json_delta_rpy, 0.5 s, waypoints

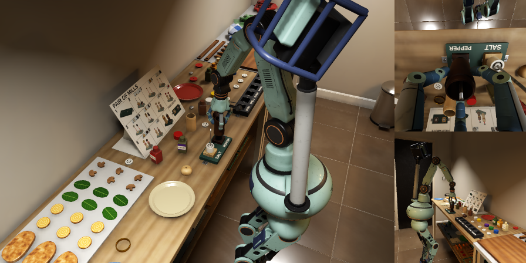R 258 -211 121, 0 0 -100, 70 71 0, 46, tips 0 -31 146, 26 15 146, -27 16 146. Base. Camera 86 1043 1088, 17 -76 -63, -98 -21 -1

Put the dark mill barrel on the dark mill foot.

{"arm": {"position": {"x": 0.0, "y": 0.0, "z": -6.0}, "rotation": {"roll": 0.0, "pitch": 0.0, "yaw": -20.1}, "grip": 0.22, "thumb": {"thumb_x": 0.0, "thumb_y": 15.9, "thumb_z": -5.9}, "index": {"index_x": -18.2, "index_y": -11.9, "index_z": -8.0}, "middle": {"middle_x": 18.8, "middle_y": -10.7, "middle_z": -7.5}}}
